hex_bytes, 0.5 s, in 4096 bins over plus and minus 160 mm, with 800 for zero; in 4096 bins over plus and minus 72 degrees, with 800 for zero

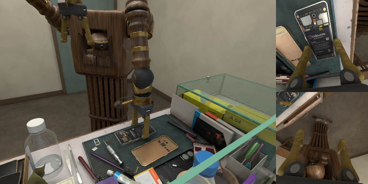R -233 73 608, 0 100 0, -97 0 24, 100. L 22 375 471, 0 100 0, -50 0 86, 68. Camera 397, 2 42 91, 100 -4 0

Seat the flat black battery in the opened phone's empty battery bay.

800800800800800800000865805767800800800523
